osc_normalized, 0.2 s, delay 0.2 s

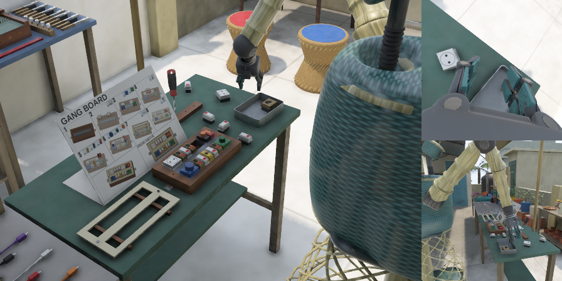R 603 -473 902, 9 -45 -89, -97 -22 1, 58. Base. Camera -110 1146 1905, 39 -71 -59, -88 -47 -2

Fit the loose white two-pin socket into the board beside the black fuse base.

[0.247, 0.016, 0.010, -0.037, -0.031, 0.340, -0.03, 0.000, 0.000, 0.000]
